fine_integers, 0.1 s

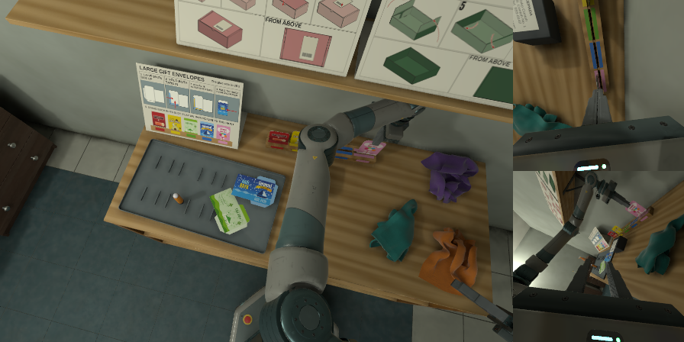R 523 -18 261, -23 97 -10, 34 -2 -94, 39. L 722 469 160, 0 0 -100, 72 69 0, 0. Base. Camera 57 342 1131, 21 28 -93, 81 -58 1
52348,-1777,26100,-16098,-4637,-783,3946,72164,46919,15952,12298,28901,-36,0,0,0,0

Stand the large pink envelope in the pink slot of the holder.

52411,-1773,26072,-16097,-4634,-782,3946,72450,46992,15708,12393,29124,172,0,-7,6,-5
